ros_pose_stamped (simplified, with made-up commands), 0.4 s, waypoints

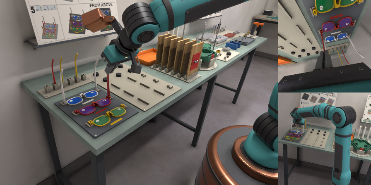R 780 39 893, 45 -39 -80, 66 75 0, 4. Camera 669 657 1173, 0 -86 -51, -100 -4 6
pose: {position: {x: 0.7797, y: 0.0387, z: 0.8928}, orientation: {x: 0.333, y: 0.888, z: -0.111, w: 0.297}}
gripper: {position: 0.0036}

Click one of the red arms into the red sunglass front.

pose: {position: {x: 0.7795, y: 0.0390, z: 0.9158}, orientation: {x: 0.333, y: 0.888, z: -0.110, w: 0.297}}
gripper: {position: 0.0000}
